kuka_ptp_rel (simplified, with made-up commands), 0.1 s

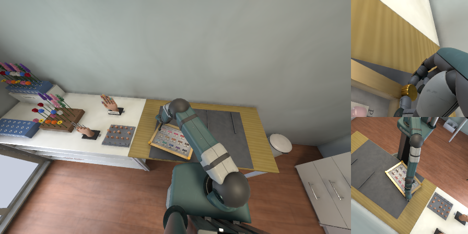R joints -36 76 80 -15 -21, 571 374 40, 18 -14 -97, 61 79 0, 9, tips 17 29 106, 18 63 108, 6 43 72. Torso joints 807. Base. Camera 11 181 967, 56 6 -83, 11 -99 0

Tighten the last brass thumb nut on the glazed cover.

PTP_REL {A1 0.25, A2 0.00, A3 -0.37, A4 1.20, A5 4.64}
GRIP(0.0)
SET_thumb({thumb_x 0.0, thumb_y 1.9, thumb_z -1.1})
SET_index({index_x 0.9, index_y -1.9, index_z -1.1})
SET_middle({middle_x 0.0, middle_y 0.1, middle_z -1.6})
